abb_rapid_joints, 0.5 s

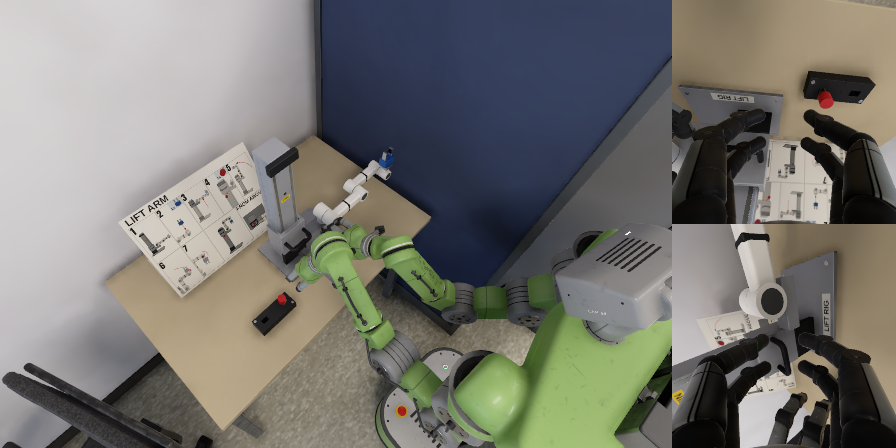R joints -39 18 32 94 14 -113 -115, 604 102 917, 80 14 -58, -59 8 -80, 32, tips 18 -24 147, 18 24 146, -18 24 147, -18 -24 146. L joints 2 -2 82 58 112 153 33, 577 228 891, 40 7 -92, -19 98 -1, 42, tips 18 29 147, 18 -29 147, -18 -29 146, -18 29 147. Torso joints 493. Base. Camera 165 486 1860, 41 -37 -83, -65 -76 2
T_ROB_R: MoveAbsJ [-39.4,18.4,31.6,93.7,13.6,-113.0,-115.4], vmax, fine, tool0;
T_ROB_R: g_MoveTo 31.5;
T_ROB_R: Set_thumb [18.3,-23.6,146.7];
T_ROB_R: Set_index [18.4,24.0,146.2];
T_ROB_R: Set_middle [-18.4,24.2,146.7];
T_ROB_R: Set_ring [-18.4,-23.8,146.3];
T_ROB_L: MoveAbsJ [1.8,-1.8,82.1,58.2,111.7,153.4,32.6], vmax, fine, tool0;
T_ROB_L: g_MoveTo 42.0;
T_ROB_L: Set_thumb [18.5,29.1,146.6];
T_ROB_L: Set_index [18.4,-28.9,146.6];
T_ROB_L: Set_middle [-18.4,-29.1,146.4];
T_ROB_L: Set_ring [-18.4,28.6,146.6];
Set_torso [492.8];
Set_base [0.0,0.0,0.0];

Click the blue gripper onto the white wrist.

T_ROB_R: MoveAbsJ [-41.5,28.3,27.0,84.2,13.7,-114.8,-121.6], vmax, fine, tool0;
T_ROB_R: g_MoveTo 32.1;
T_ROB_R: Set_thumb [18.3,-23.8,146.8];
T_ROB_R: Set_index [18.4,24.3,146.3];
T_ROB_R: Set_middle [-18.4,24.0,146.2];
T_ROB_R: Set_ring [-18.4,-24.1,146.3];
T_ROB_L: MoveAbsJ [11.9,2.9,78.4,51.5,119.2,149.1,29.5], vmax, fine, tool0;
T_ROB_L: g_MoveTo 42.1;
T_ROB_L: Set_thumb [18.4,28.9,146.8];
T_ROB_L: Set_index [18.4,-29.3,146.7];
T_ROB_L: Set_middle [-18.4,-29.5,146.5];
T_ROB_L: Set_ring [-18.4,29.0,146.7];
Set_base [0.0,-0.1,0.0];
